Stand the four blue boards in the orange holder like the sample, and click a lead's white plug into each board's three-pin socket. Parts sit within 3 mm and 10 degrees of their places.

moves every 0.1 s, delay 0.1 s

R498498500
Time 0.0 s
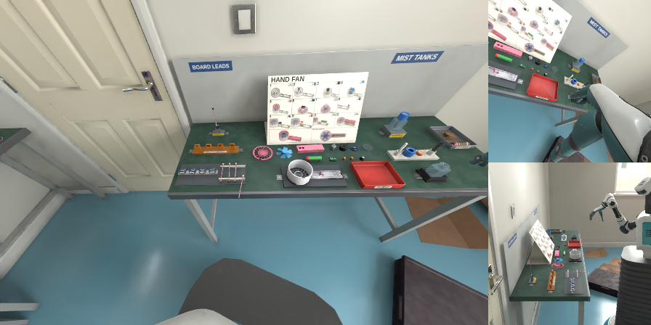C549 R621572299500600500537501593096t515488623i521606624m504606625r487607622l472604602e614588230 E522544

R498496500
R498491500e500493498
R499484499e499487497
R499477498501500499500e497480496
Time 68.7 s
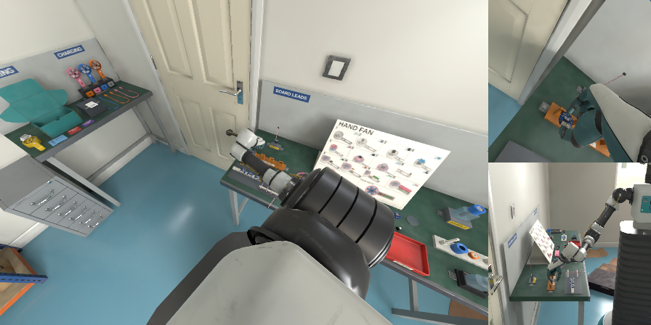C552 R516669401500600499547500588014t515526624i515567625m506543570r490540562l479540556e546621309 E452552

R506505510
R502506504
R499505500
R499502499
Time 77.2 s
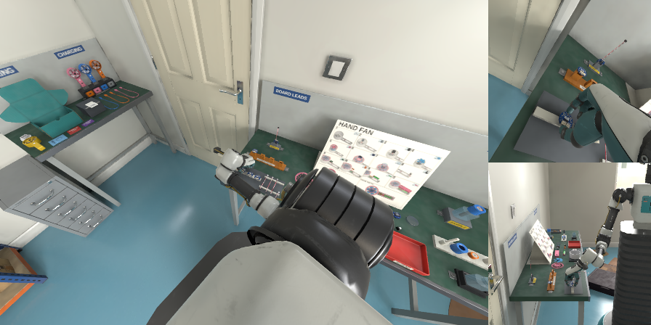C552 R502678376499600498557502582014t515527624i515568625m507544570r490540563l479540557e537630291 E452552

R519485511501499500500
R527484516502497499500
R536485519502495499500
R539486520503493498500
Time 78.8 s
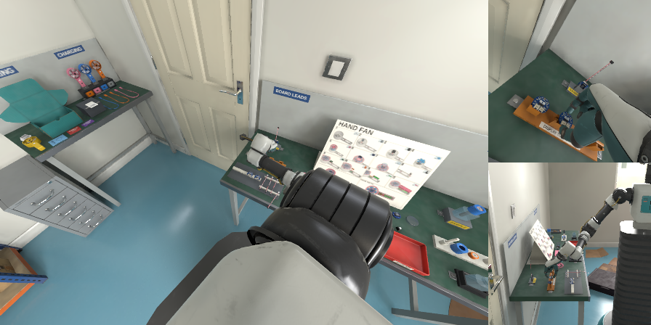C552 R531672398502600503547496588014t515527624i515568625m507544570r490540563l479540557e563616307 E452552

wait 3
Rt500501500i500498500
Rt500501500i500499500
Rt500498500i500502500
Rt500496500i500505500
Rt500495500
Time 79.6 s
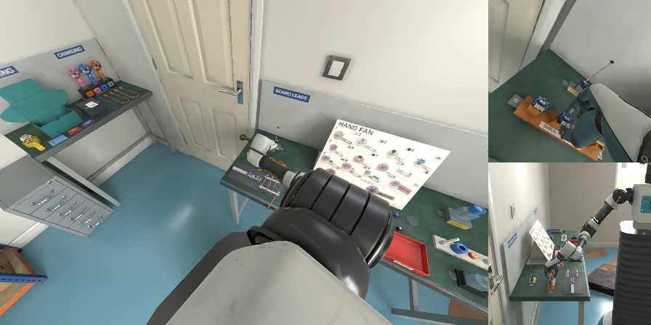C552 R531672398502600504547496588016t515526624i515569626m507544570r490540563l479540557e563616306 E452552

Rm500500501r500500501l500500501
Rm500500502r500500502
Rm500500503l500500501
Rr500500502l500500501
Rt500499501m500500502
Rl500499501
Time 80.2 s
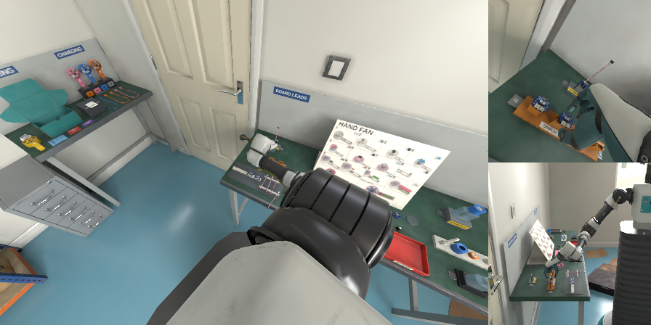C552 R531672398502600504547496588022t515521624i515573626m507544573r491540566l478540559e563616306 E452552

Rt500499500
R499496499
R499493499
R497489497
R495487493
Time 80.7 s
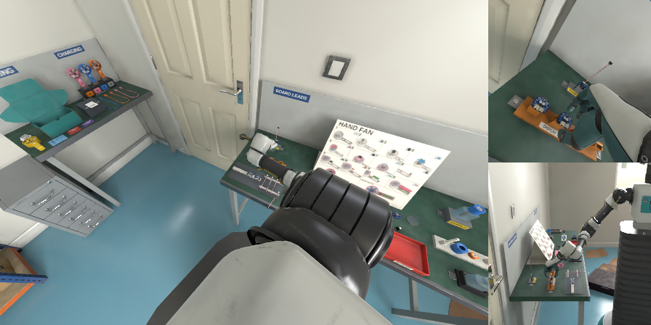C552 R531671398502600504547496588023t515520624i515573626m507544574r491540566l478539559e563616307 E452552

R488489483499499500500
R479496472498499501500
R472503462497499501500
R469505458497499502500
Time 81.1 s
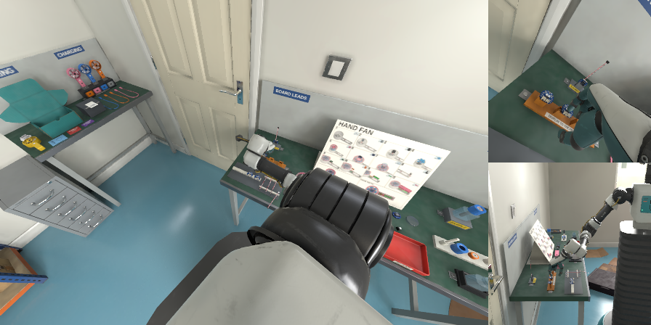C552 R525668390501600502546497589023t515520624i515573626m507544574r491540566l478539559e564616304 E452552

R469506459498498502500
R471507462498498501500
R477509470498499501500
R485510480
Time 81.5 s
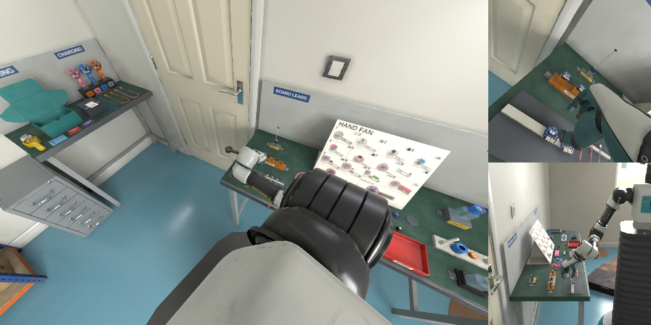C552 R514671374499600499544501590023t515520624i515573626m507544574r491540566l478539559e558625293 E452552

R493508490
hold
R499500499
hold
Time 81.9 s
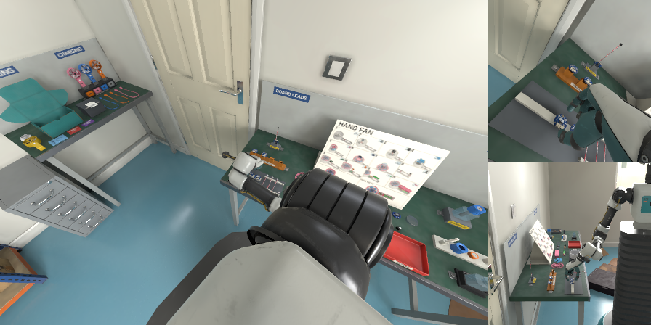C552 R508674370499600498545502589023t515520624i515573626m507544574r491540566l478539559e550628287 E452552

hold
hold
R499502500
R500506500
R500509500
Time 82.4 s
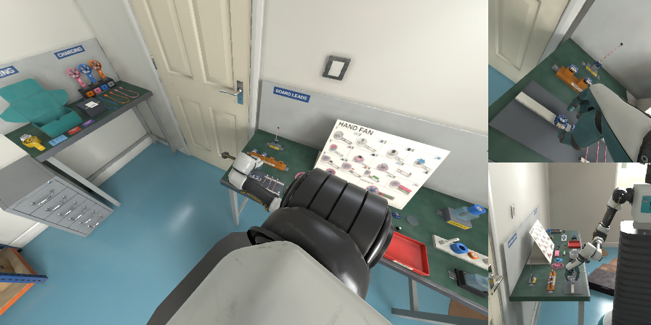C552 R511676371499600498544502590023t515520624i515573626m507544574r491540566l478539559e554628287 E452552

R499510499
R499508499
R499505500
hold
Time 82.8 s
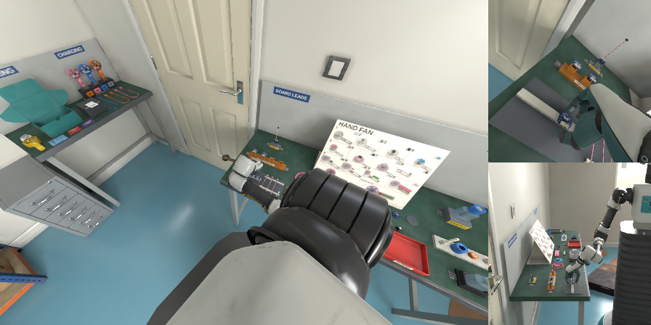C552 R511679371499600498544502590023t515520624i515573626m507544574r491540566l478539559e553629286 E452552

hold
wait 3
Rt500505500i500494500
hold
Ri500494499
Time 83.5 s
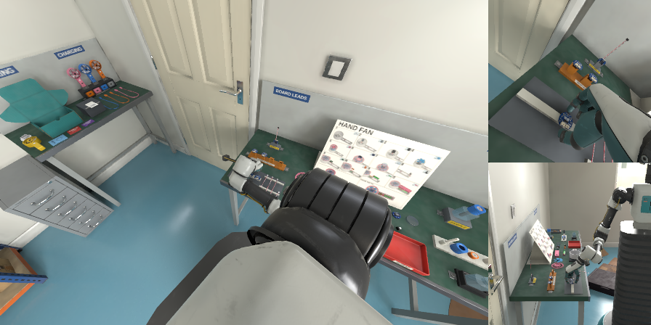C552 R511680371499600498544502590018t515524624i515569626m507544574r491540566l478539559e552629286 E452552

R499499499t500504500
Rt500501500i500497500
Rt500501500i500497500m500500499r500500499l501500499
Rt500501499i500496499m500500498r499500498l501500498
Rt500503499i500496499m500500497r500500497
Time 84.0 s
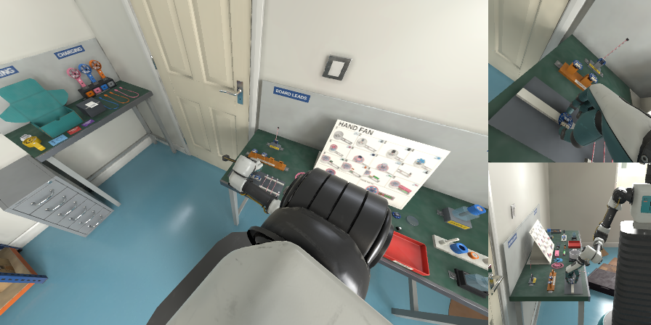C552 R511680371499600498544502590015t515525624i515566626m507544574r491540566l479539559e552629286 E452552

hold
Rl500501499
hold
hold
R500498500
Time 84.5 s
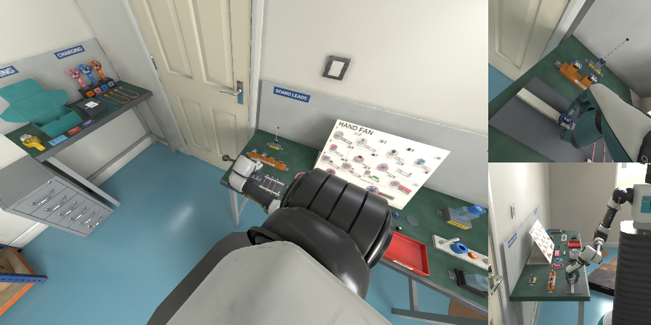C552 R511680371499600498544502590015t515525624i515565625m507544571r491540563l479540557e552629286 E452552

R500496500
R499495499
R499495499
R499495499r499501499
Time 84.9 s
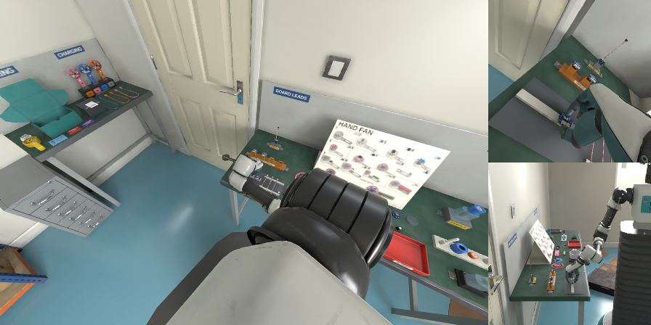C552 R511678371499600498544502590011t515527624i515563625m507544571r491540563l479540557e553628287 E452552

hold
Rt500500501i500501500m499500503r500500503l500499503
Ri500499500m500500502r500500502l500499502
Rt500501500m500500501r500500501l501500500
